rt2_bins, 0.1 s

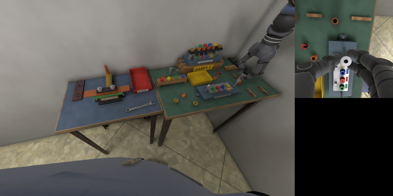R 738 -380 129, -3 -3 -100, -88 -46 4, 12, tips 0 -17 177, 15 16 178, -15 18 178. Base. Camera 127 13 556, 57 16 -80, 27 -96 -1

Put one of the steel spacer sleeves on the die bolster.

0 128 128 118 127 126 128 255 128 128 128 128 128 128 128 128 128 128 128 128
